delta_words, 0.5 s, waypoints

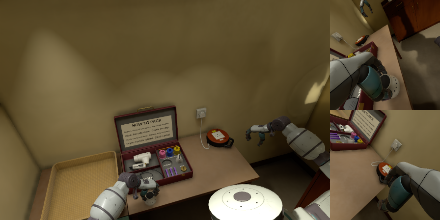R 613 1023 1061, 0 100 1, -66 -1 75, 58, tips 22 19 153, 30 97 155, 5 97 155. L -130 1191 753, -1 100 0, -86 0 -51, 51, tips 22 -21 154, 30 -92 155, 6 -92 155. Base. Camera 1249, -2 57 82, 100 3 0

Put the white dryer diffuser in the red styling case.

R right 0t500500500i500500500 L right 1 up 38 away 3 close 16t501488499i500508499m500504500 B500500500
